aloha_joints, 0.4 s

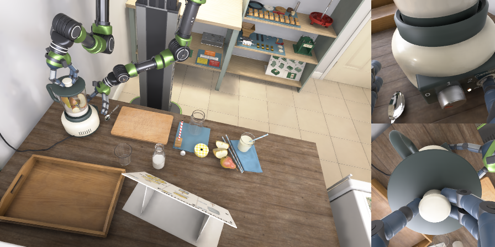R joints -1 17 121 -20 -101 -159, 548 -246 300, 0 0 -100, -87 50 0, 22, tips 0 -20 144, 12 18 146, -12 20 146. L joints -55 3 79 7 -24 92, 471 -206 61, 85 -18 -50, -32 -92 -22, 126, tips 0 75 146, 12 -74 146, -12 -74 146. Torso joints 666. Base. Camera 1220 289 1010, -63 0 -78, -15 98 12
[-0.964, 0.055, 1.372, 0.127, -0.414, 1.603, 1.00, 0.000, 0.075, 0.146, 0.012, -0.074, 0.146, -0.012, -0.074, 0.146, -0.026, 0.290, 2.104, -0.350, -1.757, -2.771, 0.18, 0.000, -0.020, 0.144, 0.012, 0.018, 0.146, -0.012, 0.020, 0.146, 0.666, 0.000, 0.000, 0.000]

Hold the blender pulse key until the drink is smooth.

[-0.966, 0.061, 1.363, 0.097, -0.407, 1.634, 1.00, 0.000, 0.071, 0.147, 0.012, -0.074, 0.146, -0.012, -0.074, 0.146, -0.026, 0.289, 2.105, -0.351, -1.756, -2.772, 0.06, 0.000, 0.011, 0.127, 0.012, -0.007, 0.135, -0.012, -0.007, 0.135, 0.666, 0.000, 0.000, 0.000]
